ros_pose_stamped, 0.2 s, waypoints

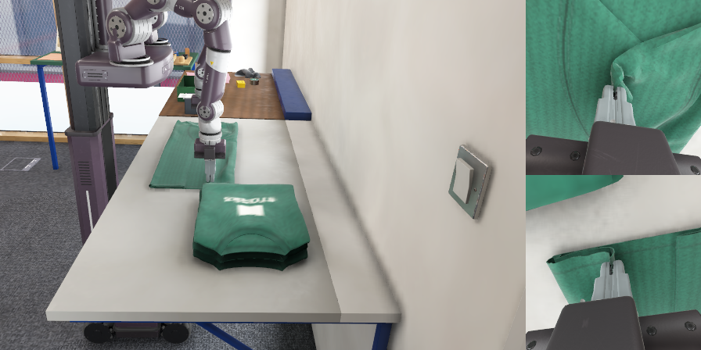R 309 -307 32, 0 0 -100, -100 0 0, 2. L 250 189 44, 0 0 -100, 100 0 0, 3. Base. Camera 390 -1601 632, 6 91 -41, 100 -5 5
right_pose: {position: {x: 0.3093, y: -0.3073, z: 0.0325}, orientation: {x: -0.706, y: 0.709, z: 0.002, w: 0.000}}
right_gripper: {position: 0.0024}
left_pose: {position: {x: 0.2505, y: 0.1889, z: 0.0435}, orientation: {x: -0.708, y: -0.706, z: 0.001, w: 0.000}}
left_gripper: {position: 0.0026}
base: {forward: 0.0000, left: 0.0000, turn_left: 0.000}

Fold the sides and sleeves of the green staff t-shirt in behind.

right_pose: {position: {x: 0.3046, y: -0.3071, z: 0.0287}, orientation: {x: -0.706, y: 0.708, z: 0.001, w: 0.000}}
right_gripper: {position: 0.0000}
left_pose: {position: {x: 0.2458, y: 0.1899, z: 0.0360}, orientation: {x: -0.708, y: -0.706, z: 0.001, w: 0.000}}
left_gripper: {position: 0.0042}
